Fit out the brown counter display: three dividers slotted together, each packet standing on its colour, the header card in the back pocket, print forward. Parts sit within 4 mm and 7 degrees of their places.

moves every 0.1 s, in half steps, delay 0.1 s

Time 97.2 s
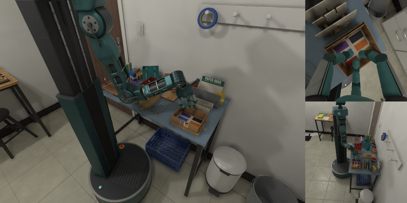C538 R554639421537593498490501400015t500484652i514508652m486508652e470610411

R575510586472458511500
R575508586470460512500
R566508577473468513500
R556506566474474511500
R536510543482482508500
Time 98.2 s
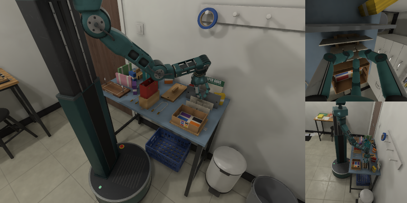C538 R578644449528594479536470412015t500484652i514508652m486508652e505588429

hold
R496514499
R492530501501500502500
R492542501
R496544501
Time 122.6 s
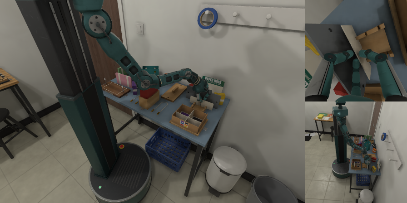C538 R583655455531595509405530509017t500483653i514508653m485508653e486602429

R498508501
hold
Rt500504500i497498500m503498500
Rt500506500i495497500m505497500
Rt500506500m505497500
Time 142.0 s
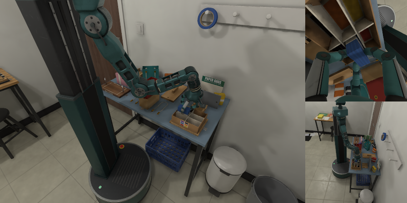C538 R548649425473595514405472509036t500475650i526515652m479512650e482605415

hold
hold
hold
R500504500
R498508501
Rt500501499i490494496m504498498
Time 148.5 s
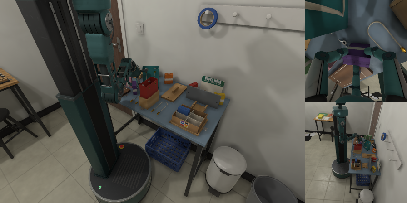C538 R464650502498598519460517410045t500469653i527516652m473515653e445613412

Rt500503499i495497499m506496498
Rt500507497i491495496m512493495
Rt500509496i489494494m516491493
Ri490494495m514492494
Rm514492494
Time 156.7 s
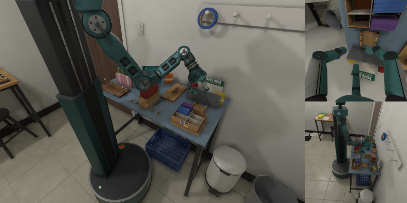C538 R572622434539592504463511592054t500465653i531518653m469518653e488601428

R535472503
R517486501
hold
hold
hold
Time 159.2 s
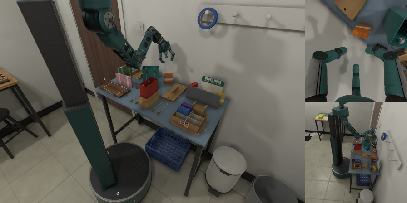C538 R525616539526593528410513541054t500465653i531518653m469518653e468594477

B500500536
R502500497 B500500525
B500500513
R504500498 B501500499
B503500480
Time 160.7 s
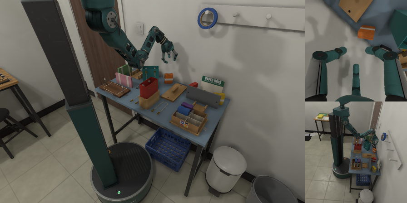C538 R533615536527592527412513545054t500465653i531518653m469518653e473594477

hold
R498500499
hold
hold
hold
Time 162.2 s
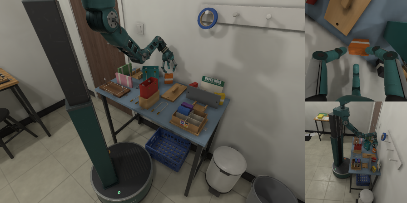C538 R533638536517598504413514547054t500465653i531518653m469518653e476588483

R498506504
hold
R500500500
hold
R501502498
R503512499499502502500
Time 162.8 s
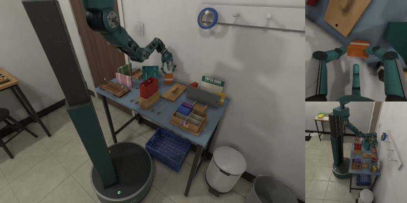C538 R532640536520598501413517547054t500465653i531518653m469518653e475587485

R502524501
R502532501500502500500
R500538500
R500534500
R500526500
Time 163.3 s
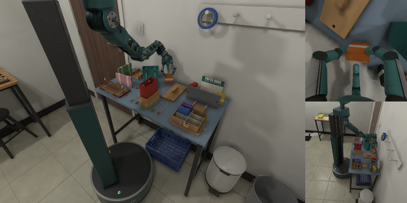C538 R532647536519598500414517548054t500465653i531518653m469518653e476585486

R500514500
hold
hold
Rt500503500i497498500m503498500
Rt500505500i495497500m505497500
Rt500505500i495497500
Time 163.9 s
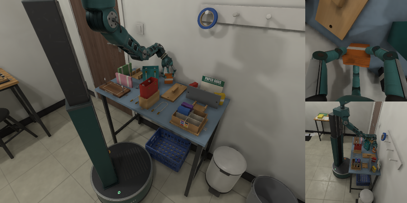C538 R532650536519598500414517548053t500465653i530517653m470517653e476585486

Rt500505500i495497500m505497500
Rt500503499i496498498m504498498
Rt500506497i492495496m509495496
Rt500509496i487493494m514492494
Rt500509497
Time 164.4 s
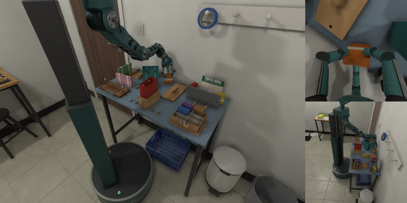C538 R532650536519598500414517548040t500471652i524514652m474515652e476585486

hold
hold
Rm514492494
R500498500
R501486498
R502470496503500499500
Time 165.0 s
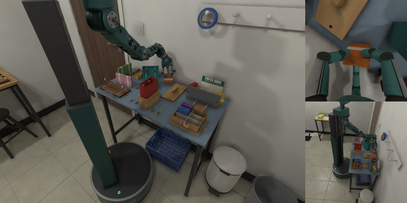C538 R532650536519598500414517548036t500475651i520512650m474515652e476585486

R506458481509500495500
R510450463516500489500
R513442440520498485500
R517434427521498481500
R521434413517498481500
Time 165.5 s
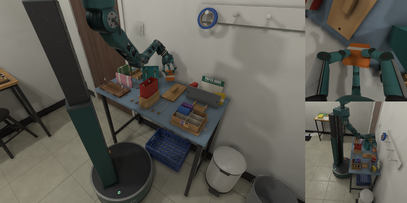C538 R534640530525596510415517549035t500475651i520512650m474515652e473596475

R522438409512500483500
R524444406506502487500
R525448402500504489500
R526452400495506491500
R527458398492508492500
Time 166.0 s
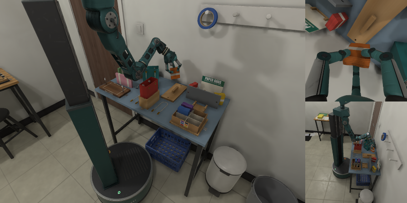C538 R540624506538591518418524551035t500475651i520512650m474515652e468606458

R526462396492510494500
R526466396493510497500
R524470395493512497500
R525474393493514495500
R526478391493516495500
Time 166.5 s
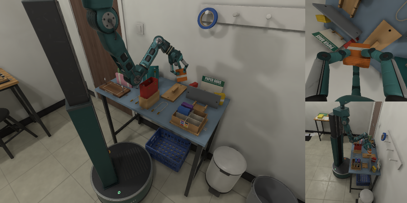C538 R547615480543590510423530556035t500475651i520512650m474515652e469608449

R525480393495516498500
R525484393495518498500
R523488392495520496500
R524490390495522496500
R524492390497524497500
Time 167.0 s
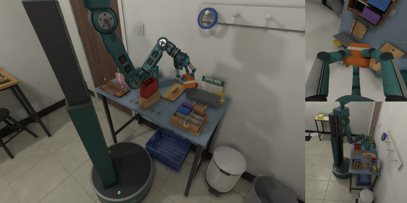C538 R554610451546589499433535565035t500475651i520512650m474515652e471609441

R524496390498526499500
R524504390499526502500
R521514396501526507500
R521522402503526512500
R517538422505524518500
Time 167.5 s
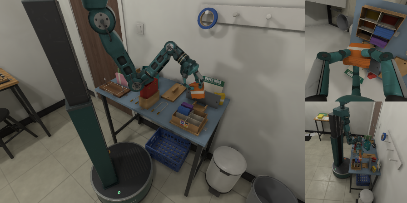C538 R559611423543589489448535578035t500475651i520512650m474515652e476608435

R511554444508520521500
R507570468509520524500
R505574485509518526500
R502566496506514522500
R501548498504508515500
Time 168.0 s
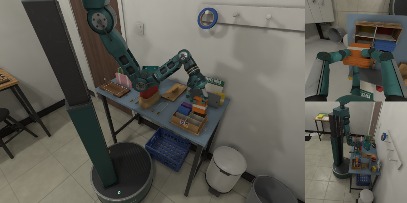C538 R562626410523597489459520589035t500475651i520512650m474515652e483605431

R500526500
hold
R499500502500500500500
hold
hold
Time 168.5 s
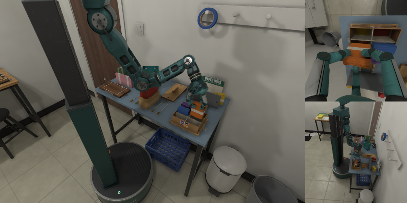C538 R562632410516598490461515591035t500475651i520512650m474515652e485605430

R498506499499500497500
R495516496501500494500
R493532495
R497544497
R500552500
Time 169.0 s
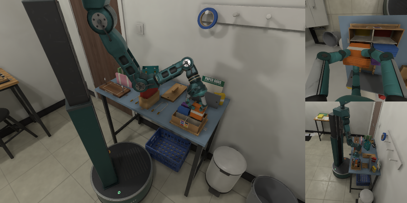C538 R561636409519598491461516591035t500475651i520512650m474515652e482606430

R502554501
R502548501
R500538500
R498520499
hold
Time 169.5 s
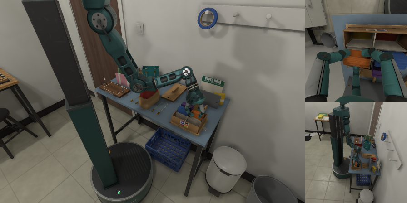C538 R561648409518598491461516591035t500475651i520512650m474515652e479607430

hold
hold
R500504500
R500508500
Rt500501499i496498498m510494496
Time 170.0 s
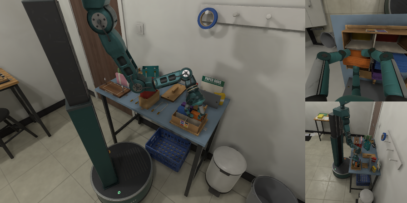C538 R561650409519598491461516591035t500475651i520512650m474515652e479607430

Rt500495501i504502501m502499499
Rt500491502i509505502m497502500
Rt500491502i510506502m497502500
Rt500493501i509505502m497502500
Rt500498500i503502501m499501500
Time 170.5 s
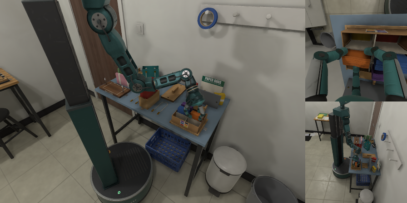C538 R561650409519598491461516591050t500466652i528516652m471517652e478607430

hold
hold
R500482500
R501464503500498500500
R502448512501490494500
R502442525498480488500i499500500
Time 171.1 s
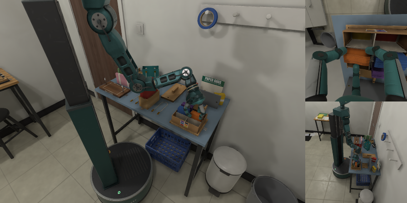C538 R561646409519598491461516591053t500465652i530517653m470517652e479607430

R506440551495466481500t500503499i495497498m505497499
R512440573495456476500t500501500i499499500m501499500
R515450591495448476500t500503499i496498499m503498499
R518460599494446478500t500500501i501501501m499501501
R521470603491446485500
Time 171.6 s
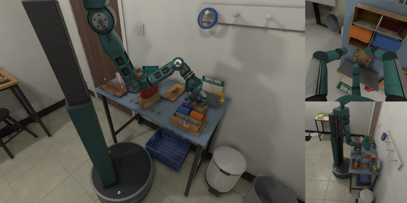C538 R564632424536593496439527574048t500467652i528516652m472516652e472610432

R522478605491448492500
R525484609491450496500
R522492610491452496500
R521498607491454496500
R522502610492456499500
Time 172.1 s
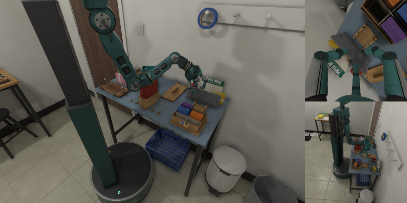C538 R570626451543590507415538538049t500467653i528516653m471517653e472609437

R523508608492462503500
R523514608492466509500
R523522606488470523500
R524526604485472535500
R523532593482478542500
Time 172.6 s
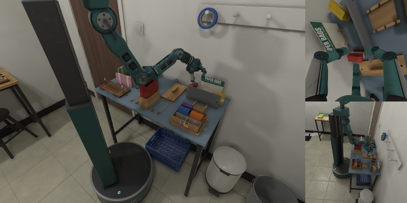C538 R575629479533594512406533504049t500467653i528516653m471517653e483604447

R517538575482482542500
R510536548486488533500
R504534521490494522500
R499522506
R499508502
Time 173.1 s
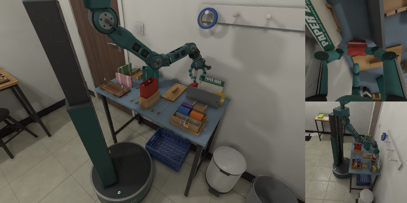C538 R578638495502600500401502488049t500467653i528516653m471517653e502586460

R500502500500500500500
hold
hold
R501512498
R501524498502502501500
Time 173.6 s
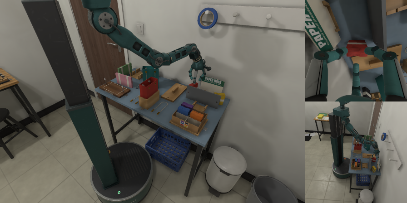C538 R578640495500600500401500488049t500467653i528516653m471517653e503585461

R501534498
R502536501
R500536500
R500528500
R500516500
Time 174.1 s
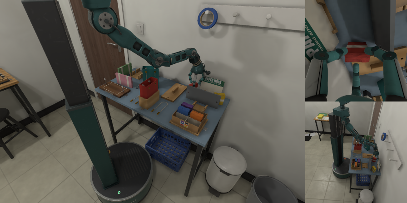C538 R578647495500600501401500489049t500467653i528516653m471517653e503584461

hold
hold
Rt500504500i497498500m503498500
Rt500506500i495497500m505497500
Rt500503500i498499500m502499500
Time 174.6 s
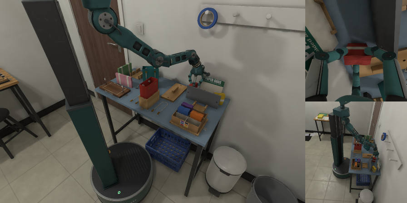C538 R578649495500600501401500489046t500469653i527516653m472516653e503584461

Rt500504498i495497498m506497498
Rt500507497i491495496m511494495
Rt500509496i488493495m513492494
Rt500509497i489494495m514492494
Ri490494496
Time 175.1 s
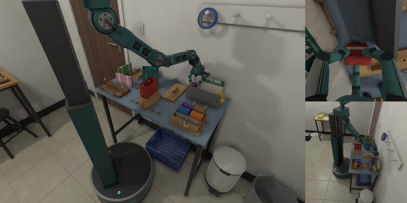C538 R578650495500600501401500489037t500474651i522513651m474515652e503584461

hold
hold
R498480499499502497500t500505498i493496497m514492495
R499458497501506494500t500504498m513492495
R497430497502512486500
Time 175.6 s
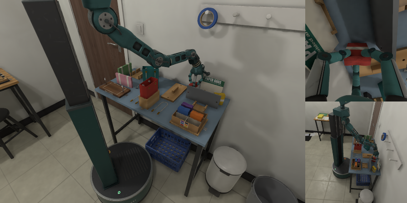C538 R578647495501600500401501490035t500476651i520512650m474515652e503585461

R494412493502518479500m513493495
R489398484501524477500t500504499
R486394472503528477500
R479396458503532477500
R474404445504534482500
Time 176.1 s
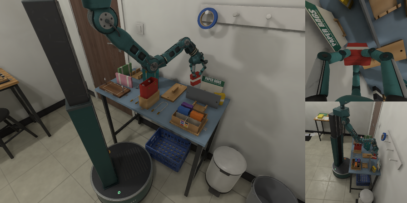C538 R576623491520598501402520509035t500476651i520512650m473515652e495592459

R467416431504534486500
R463428419501534492500i494497497
R459442408500536496500i494497498
R456452405501536498500t500503499m512493496
R454464401501536498500
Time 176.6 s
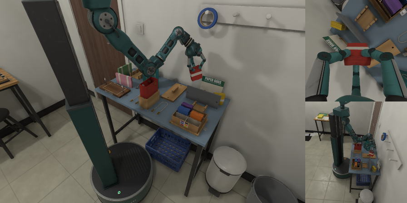C538 R567605472529595496412529538036t500476651i521512650m474515652e491596456

R453472397501536498500i495497498
R452478396499536497500
R450484395499536497500m511493496
R450492395496534498500
R450498395496532498500
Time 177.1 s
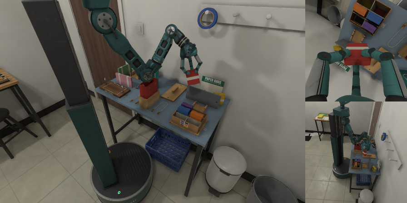C538 R555599446530595488429530564036t500476651i520512651m473515653e488601448

R452510396496532500500t500502499i496498498
R453522399498530504500m511494496
R455538408503528508500
R461554420510526513500t500503499i495497498m512493496
R471578437516524518500t500504499i494497498
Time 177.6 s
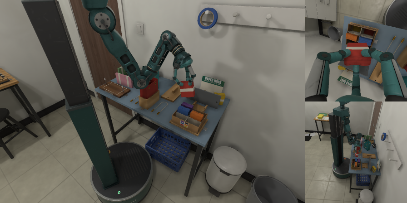C538 R543604421524595482447528580036t500475651i521512650m473515653e481606438

R481594454520520520500m512493495
R490596474524518521500
R495588487524516521500
R500568496518510514500t500503499i495497498
R501548498509506508500m511494496
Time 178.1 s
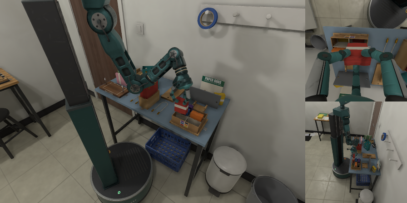C538 R538627412504600498458503591036t500476651i521512651m473515653e475609430

R500524500505502504500i496497498
R500508500t500502499
R500500500
hold
R500500500t500503499i495497498
R498504499t500504499m512493496
R499514497501500498500i494497498
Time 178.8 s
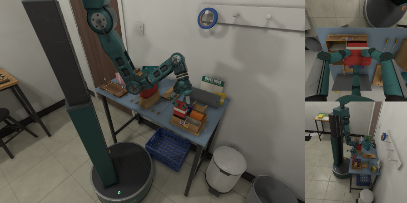C538 R538632412501600502460499591036t500475651i521512650m473515653e474609429

R499530497
R498544499i495497498
R499552497503500497500t500502499m511494496
R498554495506500496500i496498498
R500546496507500494500i497498499m510494496
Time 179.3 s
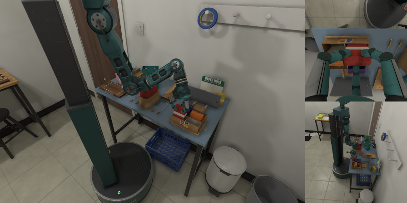C538 R538640412502600503460499591036t500476651i520512651m473515653e470610429

R499536497t500502499
R501520498i496498498m511494496
Rt500503499i495497498
Rm512493496
Rt500504499i494497498
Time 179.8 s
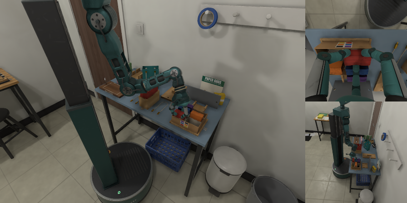C538 R538648411505600506459497591036t500475651i521512651m473515653e466611428

hold
R500502500
R500506500t500503499i495497498
Rt500500499i498499499m509495497
Rt500495501i504502501m503498499
Rt500492502i508504502m499501500
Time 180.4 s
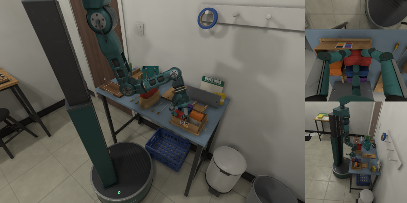C538 R538649411505600506459497591037t500475651i521512651m473515653e466611428

Rt500492502i508505502m498501500
Rt500494501i507504502
Rt500498500i503502501
Ri500500499
Ri499499499
Rt500501500
